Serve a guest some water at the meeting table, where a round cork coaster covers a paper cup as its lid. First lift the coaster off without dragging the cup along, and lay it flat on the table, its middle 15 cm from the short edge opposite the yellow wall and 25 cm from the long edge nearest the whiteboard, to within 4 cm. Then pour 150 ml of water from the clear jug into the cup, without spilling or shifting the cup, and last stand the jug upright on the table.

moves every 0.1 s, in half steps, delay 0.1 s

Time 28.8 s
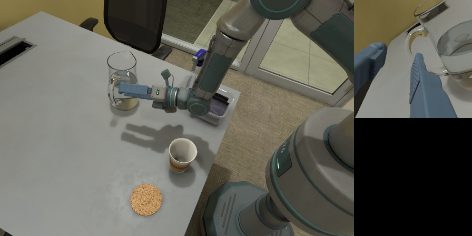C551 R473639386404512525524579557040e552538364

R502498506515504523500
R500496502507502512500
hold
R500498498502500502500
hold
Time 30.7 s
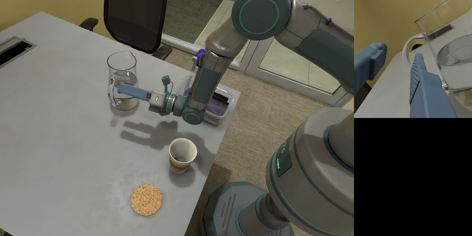C551 R469640389404500527517576562040e550547364

R467498512
R470496508
R474496507
R480496503
R482492501
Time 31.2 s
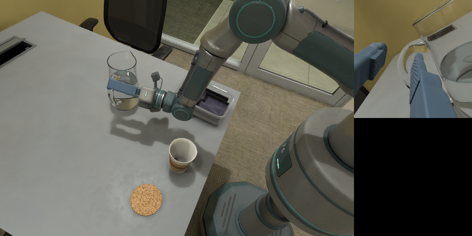C551 R461640392404500527517576562040e549549364

R486492499
R486490499
hold
R498494500
hold
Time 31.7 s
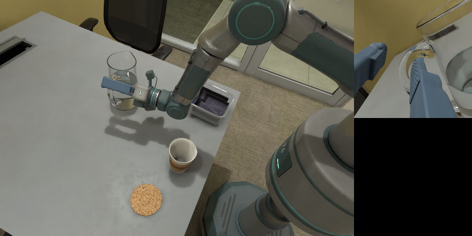C551 R457639392404500527518576562040e549549363

R500494500500500500460
hold
hold
hold
hold
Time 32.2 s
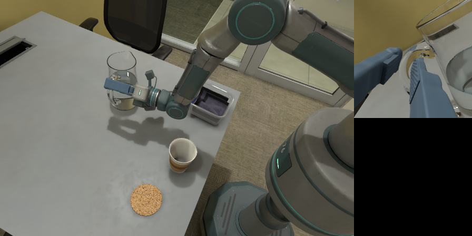C551 R457639392404500527517577562017e549549363

R502494500
R504492502500500500500
R504488506496500502500
R505484514492500502500
R509480521488500503500
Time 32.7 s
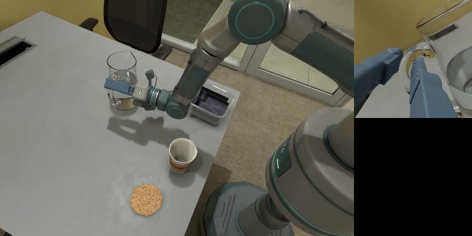C551 R457638392404500527517578560017e549548364

R509476526486502505500
R508474532482504505500
R506474538480508505500
R508474540480510507500
R506474538482514507500
